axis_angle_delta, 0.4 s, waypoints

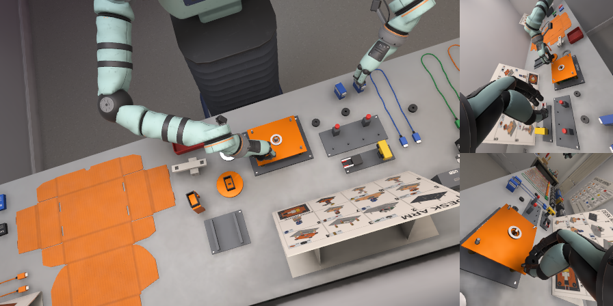R 490 -14 91, 0 0 -100, 26 97 0, 18, tips 12 21 104, 18 51 106, 4 53 105. L 422 295 245, 1 0 -100, -55 84 0, 17, tips 12 -25 104, 20 -54 106, 5 -54 106. Base. Camera 854 -46 1124, -36 -5 -93, 26 95 -15

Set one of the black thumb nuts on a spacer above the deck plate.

right position: 0.0 0.1 -0.2; rotation: -0.01 -0.92 -0.40 0.2; gripper: 0.3; thumb: 0.2 1.2 -0.3; index: 0.0 -0.8 -0.2; middle: 0.0 -0.4 -0.2
left position: -0.1 0.0 0.0; rotation: -0.66 -0.73 0.17 0.1; gripper: 1.7; thumb: -0.1 0.1 0.0; index: 0.0 0.0 0.0; middle: 0.0 0.0 0.0
